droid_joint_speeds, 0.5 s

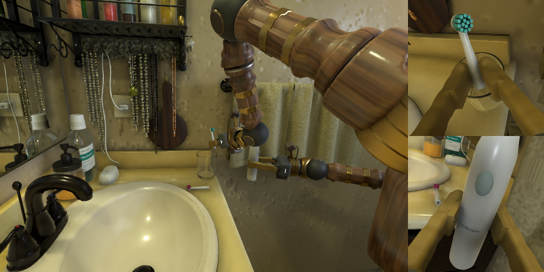R joints 45 -3 115 63 -43 -16 -99, 517 237 91, 31 95 1, 95 -31 0, 25. L joints 127 29 12 118 18 64 -30, 565 363 144, 83 37 -41, 41 -91 0, 9. Torso joints 341. Camera -147 499 377, 95 -13 -27, -12 -99 3

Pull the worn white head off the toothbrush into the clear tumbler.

[0.00, 0.00, 0.00, 0.00, 0.00, 0.00, 0.00, 1.00, -0.06, 0.00, 0.00, -0.14, -0.02, -0.11, -0.01, 1.00, 0.000]
